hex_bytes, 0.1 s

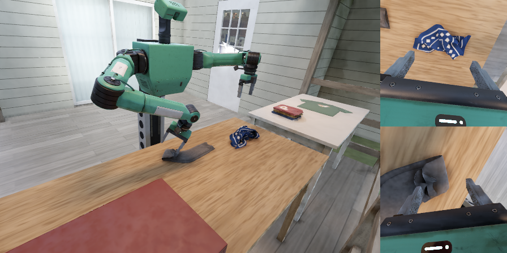R -63 520 832, -43 90 5, -89 -44 13, 85. L 359 300 1116, -1 100 0, 76 1 65, 110. Base. Camera 1391, 3 44 90, 100 -7 0

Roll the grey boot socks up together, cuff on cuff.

8018227DE8E37F67FD2CA800800800800800800000800800800
